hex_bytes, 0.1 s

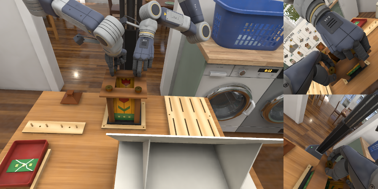R -99 390 580, 0 100 0, -1 0 100, 22, tips 16 28 124, 24 64 125, 6 64 125, -10 40 65, -21 39 59. L 8 388 579, -1 100 0, 16 1 99, 23, tips 14 -26 124, 23 -64 125, 6 -64 125, -10 -40 66, -21 -39 60. Base. Camera 577, 4 67 74, 100 -6 0

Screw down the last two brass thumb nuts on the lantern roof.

802804802801803A8AF508098187F68007F07FD8007EF7F880080080080080080080280580B7FD806A87EFA8077AB7E98008237F48018277EA8008007E68048007E5800800800
